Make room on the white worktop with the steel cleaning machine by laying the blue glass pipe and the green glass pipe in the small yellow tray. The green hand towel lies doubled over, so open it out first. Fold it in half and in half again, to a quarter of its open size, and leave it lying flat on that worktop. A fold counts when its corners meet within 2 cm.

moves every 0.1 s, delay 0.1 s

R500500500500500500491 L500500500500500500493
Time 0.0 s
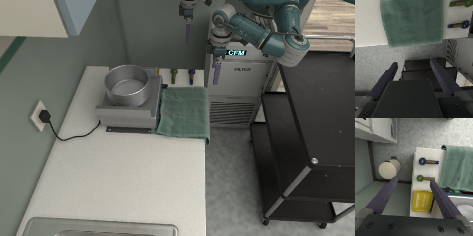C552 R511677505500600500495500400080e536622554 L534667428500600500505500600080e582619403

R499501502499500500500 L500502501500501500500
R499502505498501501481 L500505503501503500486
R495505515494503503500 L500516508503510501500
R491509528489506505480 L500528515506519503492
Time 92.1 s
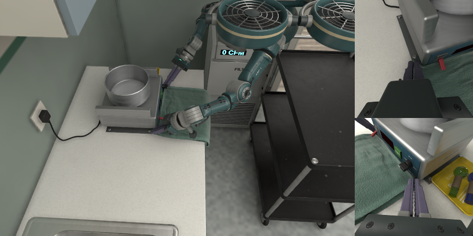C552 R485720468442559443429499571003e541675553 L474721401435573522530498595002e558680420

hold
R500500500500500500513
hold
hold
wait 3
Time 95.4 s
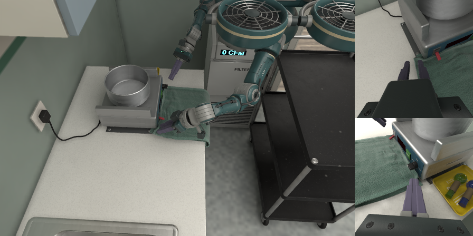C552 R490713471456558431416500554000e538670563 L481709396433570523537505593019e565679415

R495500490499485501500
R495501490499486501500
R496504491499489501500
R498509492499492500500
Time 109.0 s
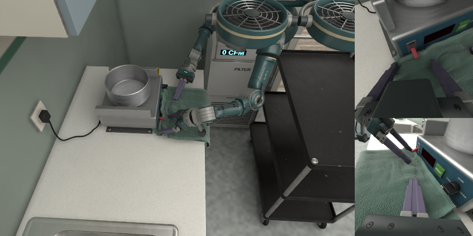C552 R496721445461539416409499542000e546678540 L484722411432566531542501591080e573691420

R501501500
R502501500
R507502499
R510502499
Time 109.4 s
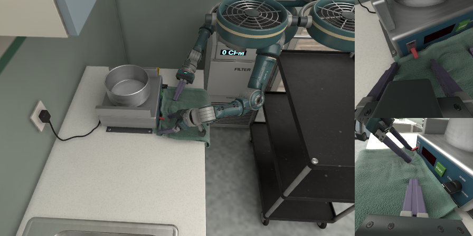C552 R496722445461539417409499542000e546678539 L484722411432566531542501591080e573691420

R512501499
R512501501
R513501500
R511500500
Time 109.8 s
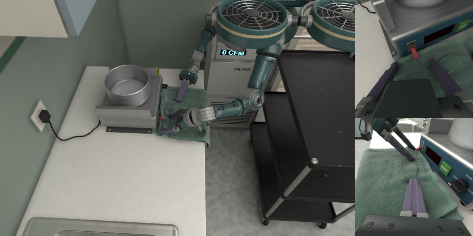C552 R500722444461539417409499542000e548684542 L484722411432566531542501591080e573691420

R508500500
hold
hold
R501501500
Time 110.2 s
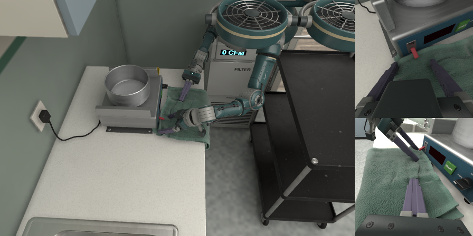C552 R503722445461539417409499542000e550687544 L484722411432566531542501591080e573691420

hold
hold
hold
hold
L503501500
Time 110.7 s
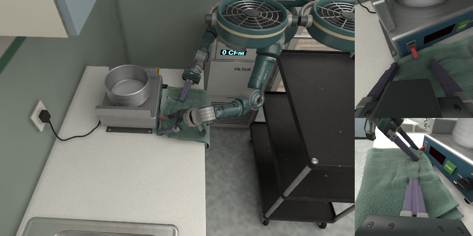C552 R503722444461539417409499542000e550687543 L484722411432566531542501591080e573691420

L504501500
L506501501
L507500501
L506500501
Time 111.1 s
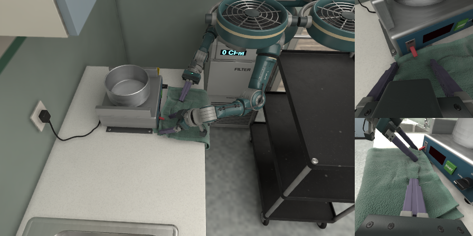C552 R503722444461539417409499542000e550687543 L485722411432566531542501591080e574692420

L504499501
L502499501
L501498500
hold
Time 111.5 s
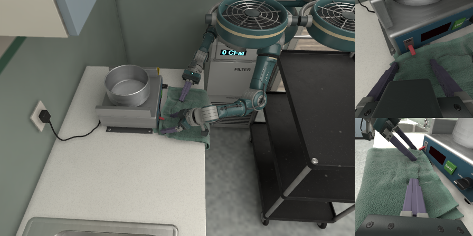C552 R503722444461539417409499542000e550687543 L487722412432567531542501591080e576692420

hold
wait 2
L500498500500500500493
L500495500
L500492500500500500490
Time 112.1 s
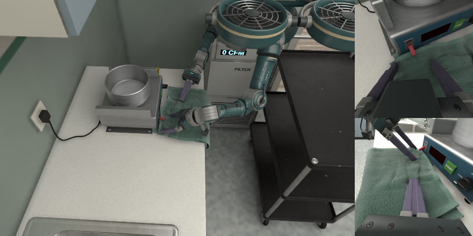C552 R503722444461539417409499542000e550687543 L487721412432567531542501591080e575692420

L501490498500499500500
L502489496500498499473
L505489493500496498500
L508490492499495498477
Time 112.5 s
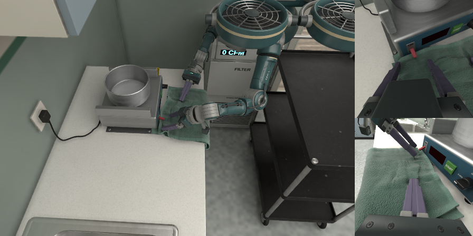C552 R503722444461539417409499542000e550687543 L487718411432567530541501591066e575691419

L512494491499494498500
L513498491499494498493
L514503491500494498500
L514507492500494499500
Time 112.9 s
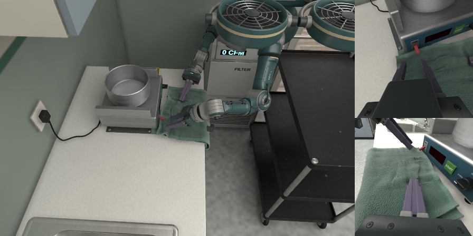C552 R503722444461539417409499542000e550687543 L491715408432569525535501594036e579691417

L512511494500496499500e509509506
L508513496500497499500
L504514498
L503514499
